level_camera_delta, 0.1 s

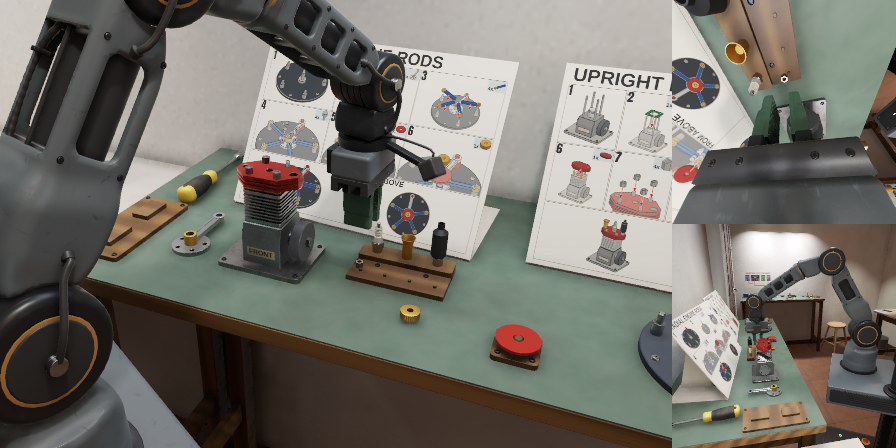R 43 394 753, 0 100 0, -43 0 -90, 16. Base. Camera 488, 1 48 88, 100 -2 0

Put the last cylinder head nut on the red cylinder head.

R500525500500500499500 B500500500
